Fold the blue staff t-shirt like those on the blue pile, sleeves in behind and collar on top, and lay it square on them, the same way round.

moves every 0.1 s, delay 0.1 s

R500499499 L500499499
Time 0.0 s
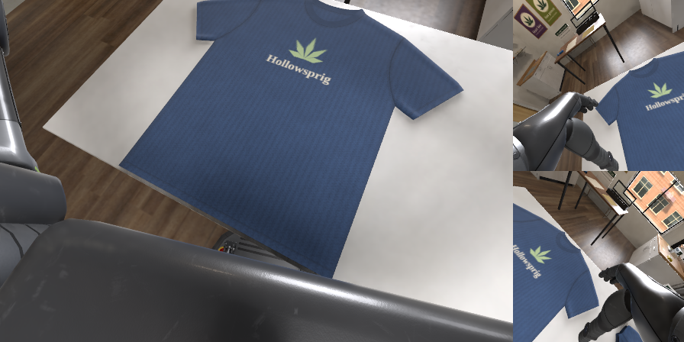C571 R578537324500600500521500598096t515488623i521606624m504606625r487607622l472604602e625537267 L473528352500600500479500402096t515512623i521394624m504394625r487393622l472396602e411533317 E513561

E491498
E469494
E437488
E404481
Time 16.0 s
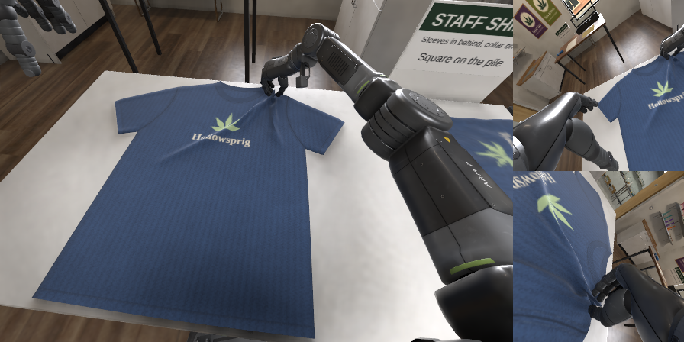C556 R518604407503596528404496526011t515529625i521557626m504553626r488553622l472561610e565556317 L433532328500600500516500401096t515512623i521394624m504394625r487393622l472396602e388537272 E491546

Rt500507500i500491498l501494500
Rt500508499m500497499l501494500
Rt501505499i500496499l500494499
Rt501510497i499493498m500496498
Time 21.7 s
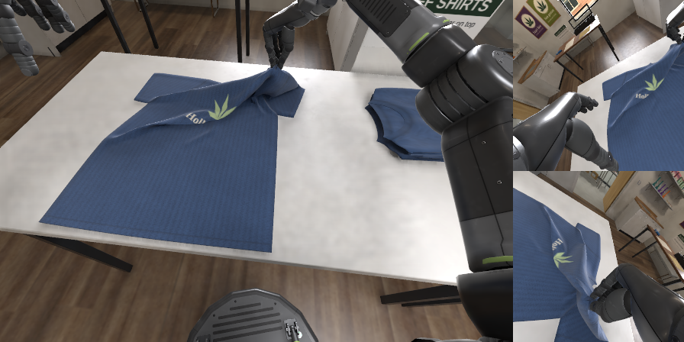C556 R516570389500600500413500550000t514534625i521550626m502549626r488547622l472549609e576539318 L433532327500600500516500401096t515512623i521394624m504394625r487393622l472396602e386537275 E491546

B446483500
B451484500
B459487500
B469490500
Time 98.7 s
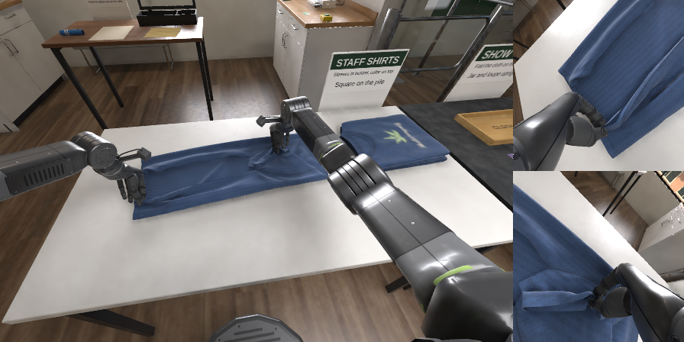C548 R522635406505599484471517594000t517539625i522551626m508550625r488547622l472549609e555579317 L411635346507591459514458410000t517462626i522446626m509447626r487453622l472451609e384553275 E491546

Rt498486500i500518500m497519501r500521501l500522501 Lt498514499i498484499m497484500r500479501l500478500
Rt498481500i499519499m498517500r500519499l501518500 Lt497518499i495480500m498483499r500482499l500484500
Rt499480501i499518499m499515500r501511499l501512499 Lt498520500i497483499m499487499r501489499l501491499
Rt500491500i499507500m499506500l501506499 Lt500509500i499494500m499495500l501494499
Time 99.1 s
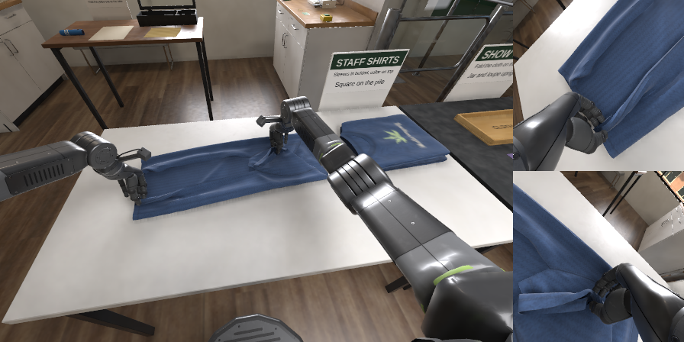C548 R522635406505599484471517594021t515530624i522565626m504566625r487567622l471569610e555579317 L411635346507591459514458410023t515471624i522433625m505433625r487433622l471431610e384553275 E491546

Rt500498500 Lt500502500
Ri500499500 Li501502500r500499500
Rt500501500i500499500 Lt500499500
Li500501500
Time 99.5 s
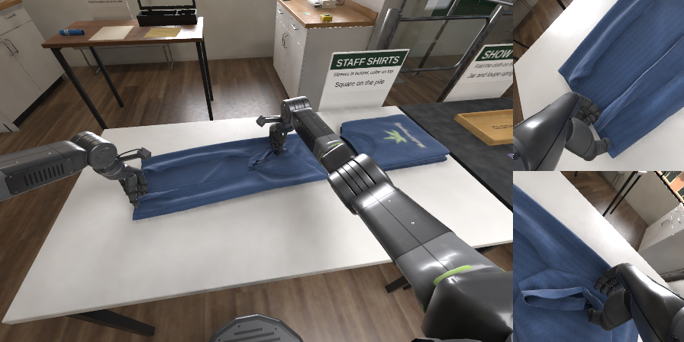C548 R522635406505599484471517594035t515522624i521572625m503572625r488572622l472575609e555579317 L411635346507591459514458410036t515479624i521428625m504428625r487428622l472425609e384553275 E491546

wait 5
R501499500502500501500 L500499501503500501500
R500499501505499502500 L500499503506500501500
R499499503508499503500 L499498505510500501500
R497499505510498503500 L499498507513500502500
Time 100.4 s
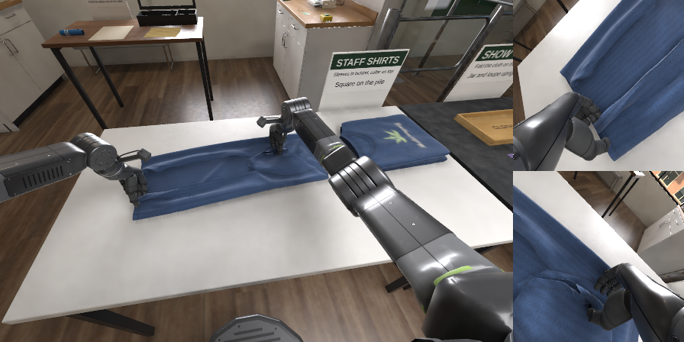C548 R522635406504599487470513594035t515522624i521572625m503572625r488572622l472575609e556581317 L411636347506593462515462409036t515479624i521428625m504428625r487428622l472425609e383553274 E491546

R497500506511498503500 L499499508514500502500e494499491
R497500508511498504500 L498499509515500502500e495500493
R496500509512498505500 L498499510515500503500
R496500509512498505500 L497500510515500503500
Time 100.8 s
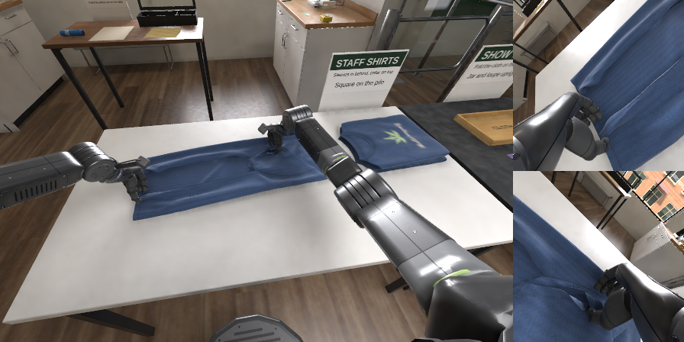C548 R520635410499600503467497594035t515522624i521572625m503572625r488572622l472575609e560587314 L410636352503598483516482403036t515479624i521428625m504428625r487428622l472425609e380553270 E491546

R496500510512498504500 L497500511515500502500
R495499512512498504500 L497500513514500502500
R492500516512499505500 L497500517512500502500
R492499519512500505500 L496498520511500501500
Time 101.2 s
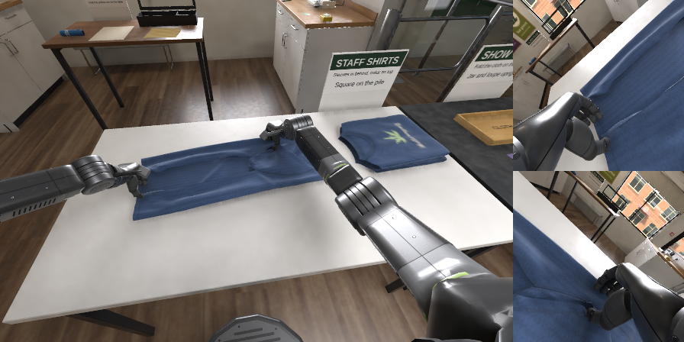C548 R517635416492598520465478591035t515522624i521572625m503572625r488572622l472575609e560590312 L408636358499600504516504401036t515479624i521428625m504428625r487428622l472425609e379556267 E491546

R494497514510500503500 L497496517508500501500
R498494506506500502500 L499494511505500501500
R501489501 L502489507
R503484499 L502484505e501492503
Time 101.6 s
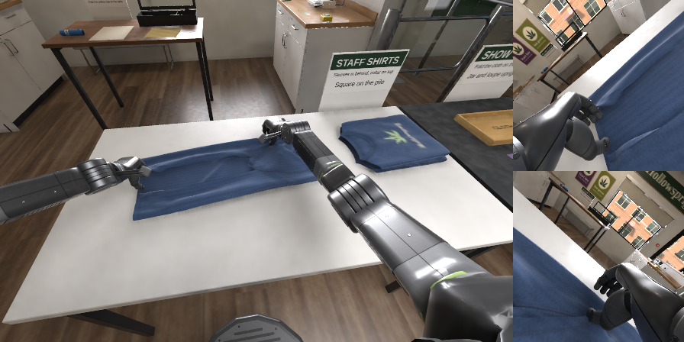C548 R514634423487593533466464587035t515522624i521572625m503572625r488572622l472575609e557589313 L406635366497599516515516403036t515479624i521428625m504428625r487428622l472425609e380560268 E491546

R504479497499500500500 L502478504501500500500e500488503
R505475496 L502475503e499487501
R506472496499500499500 L502473502e499487501
R506473495 L503473501
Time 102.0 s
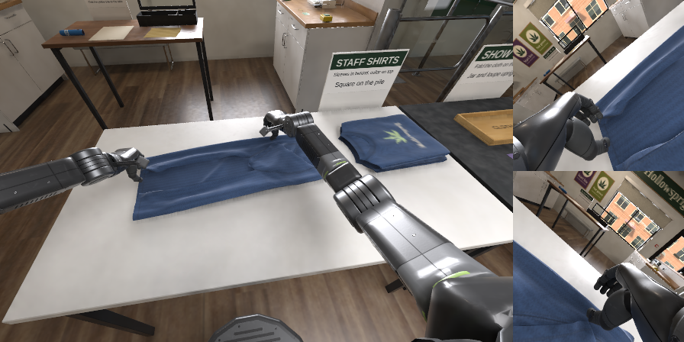C548 R516626422487593533466464587035t515522624i521572625m503572625r488572622l472575609e560589313 L407627368497598517515518403036t515479624i521428625m504428625r487428622l472425609e380555269 E491546

R506478495499500500500 L502478500
R504483495 L501482500
R503490497 L501490499
L501496499
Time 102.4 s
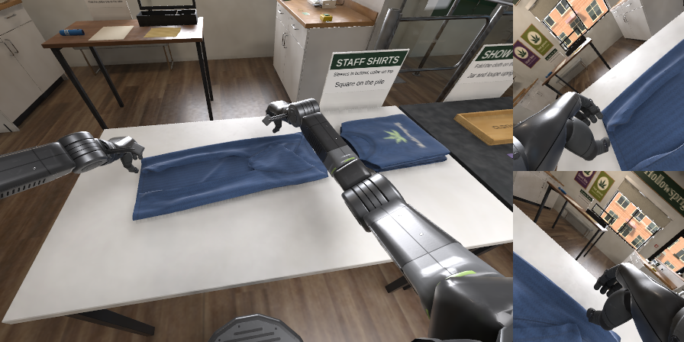C548 R517616420487594532466466587035t515522624i521572625m503572625r488572622l472575609e564588313 L407617368497598517515518403036t515479624i521428625m504428625r487428622l472425609e379551268 E491546

hold
hold
hold
R500498499 L501498499
Re502500502 Le500501501
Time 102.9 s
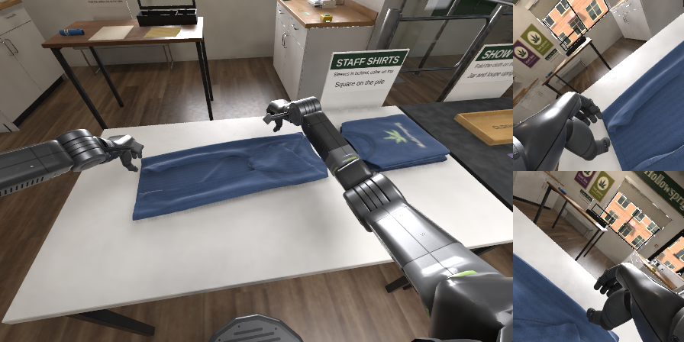C548 R518616420487594532466466588035t515522624i521572625m503572625r488572622l472575609e564588313 L407617368497598517515517403036t515479624i521428625m504428625r487428622l472425609e379550268 E491546

R501498499e504504503 L500498499e499504500
R502498499e503509504 L500498499e498507500
Re503512504 Le497508500
Re503513505 L502497499e497510500
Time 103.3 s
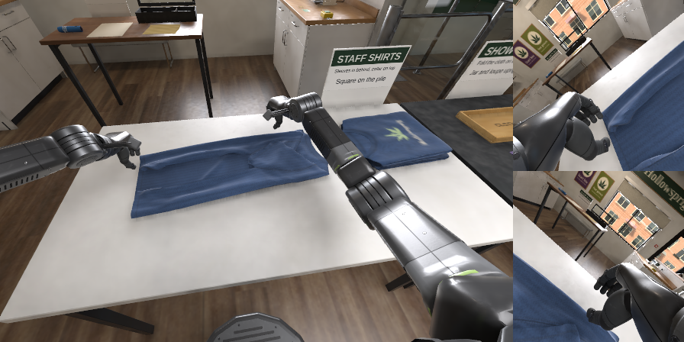C549 R518612419487594532466466588035t515522624i521572625m503572625r488572622l472575609e566587313 L407614367497598517516518403036t515479624i521428625m504428625r487428622l472425609e378549267 E491546

R501497499e503515506 Le496511500
Re503516507 Le496512500
Re503517508 Le496514500
Re503517508 Le496514500
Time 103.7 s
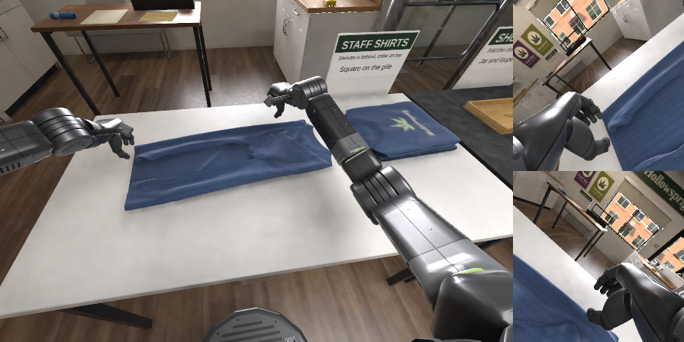C550 R518604416487594532466466588035t515522624i521572625m503572625r488572622l472575609e568586312 L408605364497598517516518403036t515479624i521428625m504428625r487428622l472425609e377545263 E491546

Re503517509 Le496515501
Re503517509 Le496515501
Re502516509 Le496515501
R501499499e501515509 Le497514502
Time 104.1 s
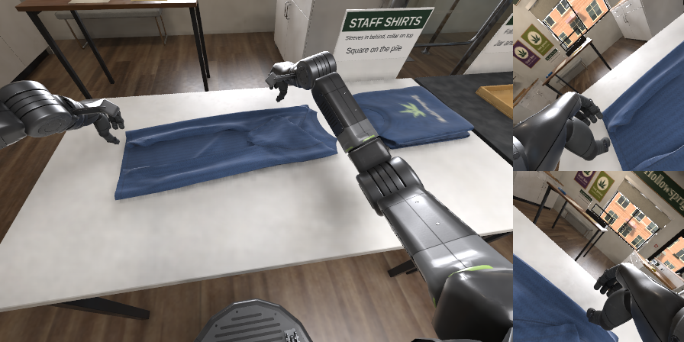C553 R519593411487594532466466588035t515522624i521572625m503572625r488572622l472575609e571583311 L409594359497598517515518403036t515479624i521428625m504428625r487428622l472425609e376541258 E491546

R501499499e501513508 L500499499e497513502
Re501512508 L501500499e498512502
R501499499e500509506 Le499510503
R501500499e500506505 Le499507502
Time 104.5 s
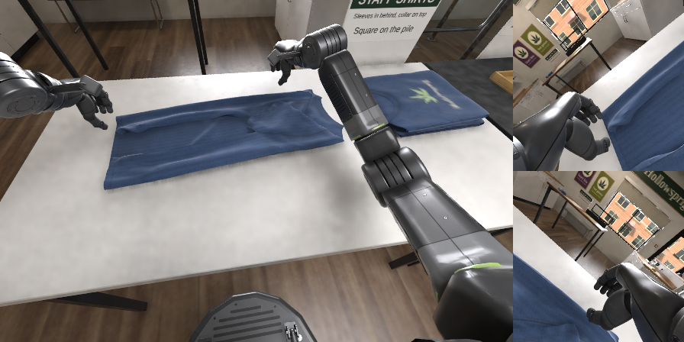C555 R520584406487594532466466588035t515522624i521572625m503572625r488572622l472575609e572580309 L410585355497598517515518403036t515479624i521428625m504428625r487428622l472425609e375537253 E491546

Re499504503 L501500499
hold
L501499499
hold
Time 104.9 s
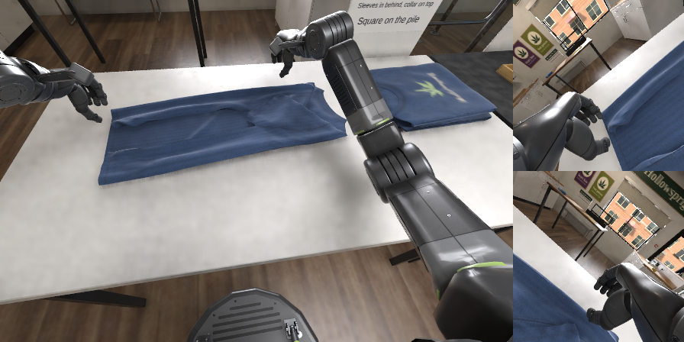C556 R521581405487594532466466588035t515522624i521572625m503572625r488572622l472575609e573579309 L410582353497598517515518403036t515479624i521428625m504428625r487428622l472425609e375536252 E491546

hold
hold
hold
B502507496
B508519488
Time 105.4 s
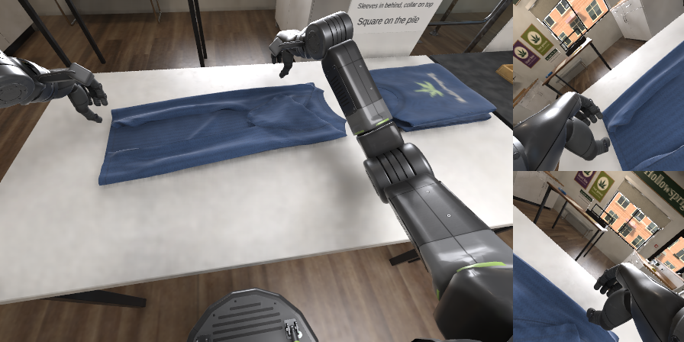C556 R521581405487594532466466588035t515522624i521572625m503572625r488572622l472575609e573579309 L410582353497598517515518403036t515479624i521428625m504428625r487428622l472425609e375537252 E491546

B514532480
B518543474
B521550470
B523553467
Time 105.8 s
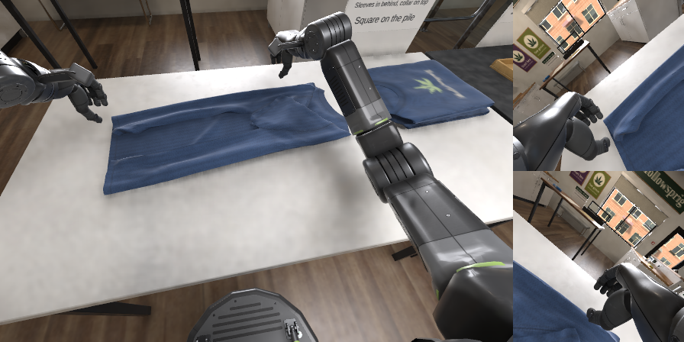C556 R520581405487594532466466588035t515522624i521572625m503572625r488572622l472575609e571579309 L409582354497598517515517403036t515479624i521428625m504428625r487428622l472425609e374537252 E491546

B521550469
B519544473
B514533479
B509521487
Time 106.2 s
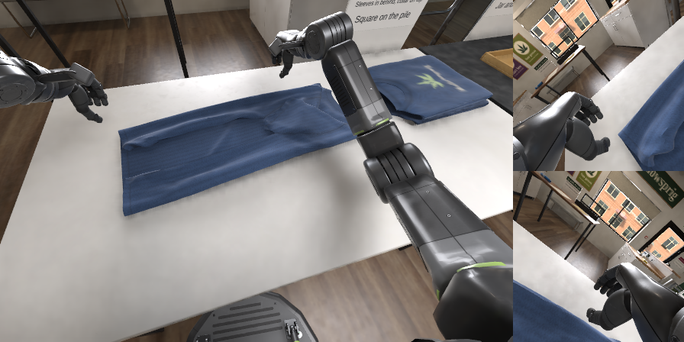C556 R521581405488594532466466588035t515522624i521572625m503572625r488572622l472575609e574579309 L410583353498598517515517403036t515479624i521428625m504428625r487428622l472425609e376536252 E491546

hold
hold
hold
hold
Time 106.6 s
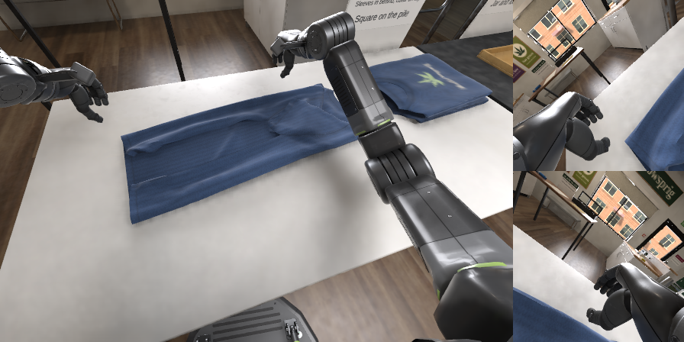C556 R521581404487594532466466588035t515522624i521572625m503572625r488572622l472575609e574579308 L411582353497598517515518403036t515479624i521428625m504428625r487428622l472425609e376536252 E491546

hold
L498501500
hold
hold
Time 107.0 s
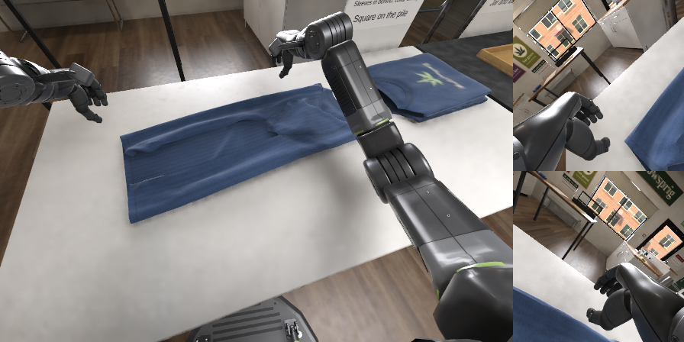C556 R521581405488594532466466588035t515522624i521572625m503572625r488572622l472575609e573579309 L410582353497598517515517403036t515479624i521428625m504428625r487428622l472425609e375537252 E491546

hold
hold
R495499490500497499500t500496500i500504500m501504500r500504500l500503500 L501499499500502500500t500504501i500495500m500496500r500495500l500495500
R488499479499493499500t500494500i500506500m501506500r500506500l500506500 L501499499500505500500t500505501i500494500m500494500r500494500l500494500
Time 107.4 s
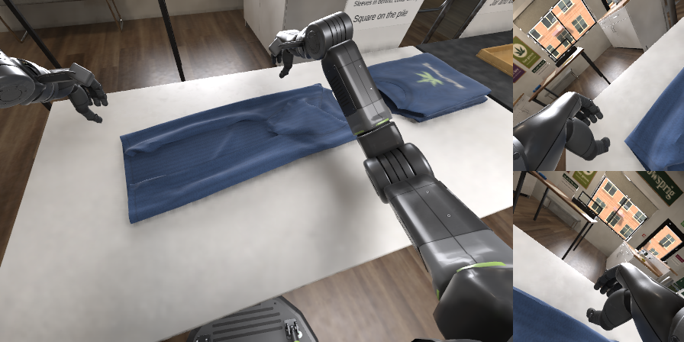C556 R521581405487594532466466588035t515522624i521572625m503572625r488572622l472575609e573579309 L410582353497598517515518403036t515479624i521428625m504428625r487428622l472425609e375537252 E491546

R482499468498489498500l500505500 L500499499499507500500
R477498461498486497500m500502500 L501498499499509500500
R474499458497485497500 L501499499499510501500
R473499457497484498500 L501500499499511501500
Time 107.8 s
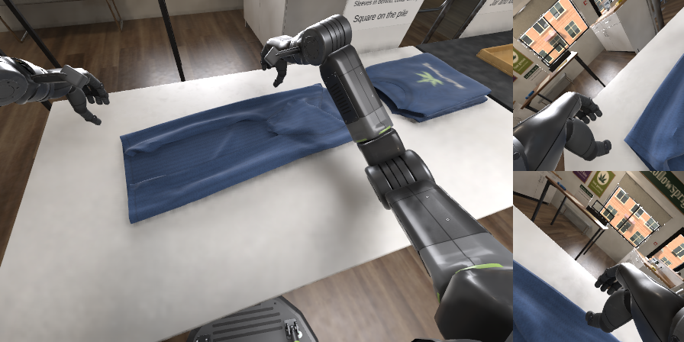C556 R513581392486595528452468582046t515516624i521578625m504578625r488578622l472580609e574583307 L410582353499599516505516401046t515483625i521423625m504422625r487422622l472420609e374537251 E491546

R473499458497484497500 L502500499499511500500
R474500459497484497500 L501499499499510500500
R473499459497484497500 L502499499500510500500
R473499460497485497500 L502500499499510500500
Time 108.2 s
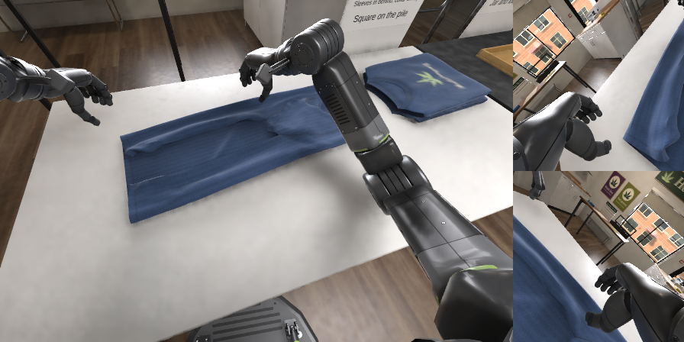C556 R501581374485596521433474569047t515516624i521578625m504578625r488578622l472580609e574585306 L410583353501599515489515402046t515483625i521422625m504422625r487422622l472420609e374538250 E491546

R472499461497485497500 L502501498499510500500
R472499461497484498500 L502501498499510500500
R472499461497484498500 L502501499499510500500
R472500462497485497500 L503501499499511501500
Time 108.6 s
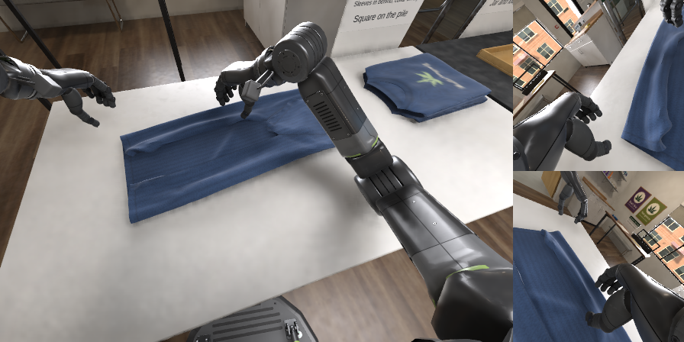C556 R489582356485598514417480552047t515516624i521578625m504578625r488578622l472580609e570586306 L411584353503599513474513404046t515483625i521422625m504422625r487422622l472420609e374539250 E491546

R472500463497485497500 L503502498499511501500
R472499464497485497500e486492506 L503502498499510500500
R471499464497484497500e490485508 L503501498499510500500e502500505
R471500464497484498500e490481509 L503502499499510500500
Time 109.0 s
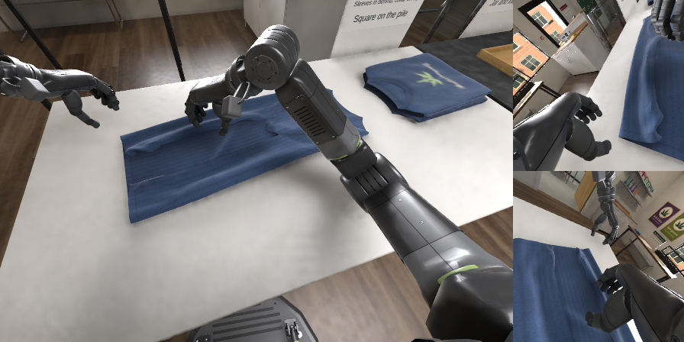C556 R476582339487599507407486533047t515516624i521578625m504578625r488578622l472580609e563584308 L412585352504599511459512410046t515483625i521422625m504422625r487422622l472420609e375540252 E491546

R470501464498484498500e484486507 L504502499499512501500
R471504466499485497500 L504505498499514501500
R470508466499484497500 L504507498499516501500
R470512466500484496500 L505509498498518502500
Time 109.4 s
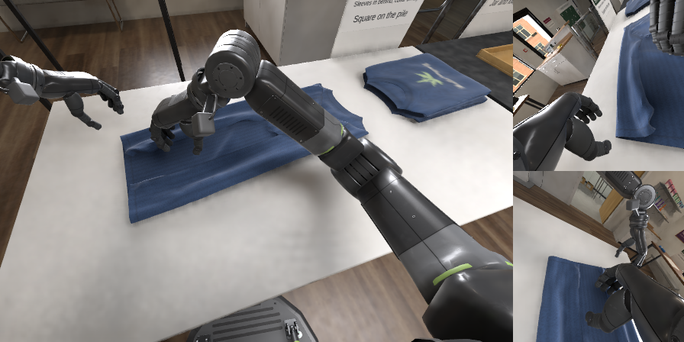C556 R463583324491600501401491510047t515516624i521578625m504578625r488578622l472580609e556578310 L413587352505600508443510419046t515483625i521422625m504422625r487422622l472420609e376541254 E491546

R470517466500483496500 L506512499498518502500
R471519467500484497500 L506514499499517502500
R472520469500485497500e476495497 L506514498499516502500
R475517473501487498500e482486502 L505512498498514502500
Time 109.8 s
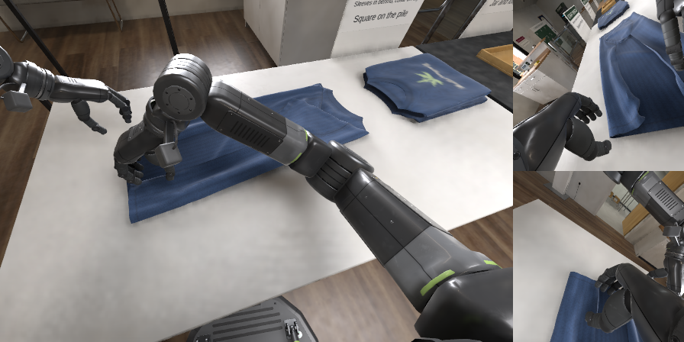C556 R450591309497600500401497484047t515516624i521578625m504578625r488578622l472580609e543579308 L415593352504600505423506436046t515483625i521422625m504422625r487422622l472420609e379545260 E491546

R481513480501490498500e486484503 L505509498499511501500
R488510486500493499500e490487502 L504506499499508501500
R494504492500496500500e495493501 L502503499
L501500499500501500500
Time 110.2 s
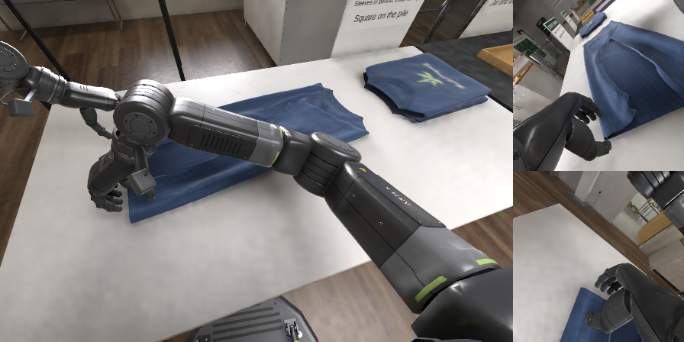C556 R441597300501600501405501469047t515516624i521578625m504578625r488578622l472580609e536573309 L417597351503600502413504451046t515483625i521422625m504422625r487422622l472420609e382548265 E491546

hold
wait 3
R501499500
hold
hold
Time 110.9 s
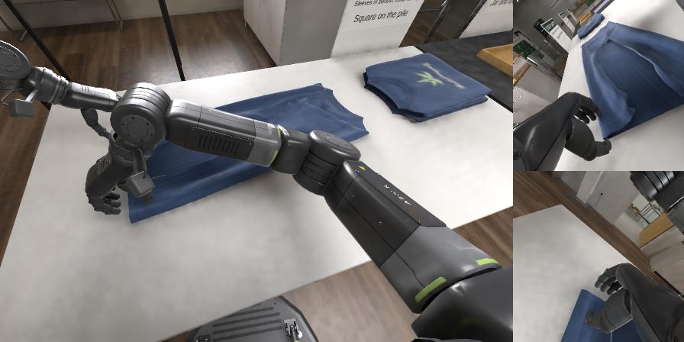C556 R440598300501600501405501468047t515516624i521578625m504578625r488578622l472580609e536572309 L416598351503600502413504452046t515483625i521422625m504422625r487422622l472420609e382548265 E491546

hold
R501501499e501498501 L502501499
R501504499e502496502 L503504499
R501507499e503497501 L503507498
R502509499e503498501 L503509498
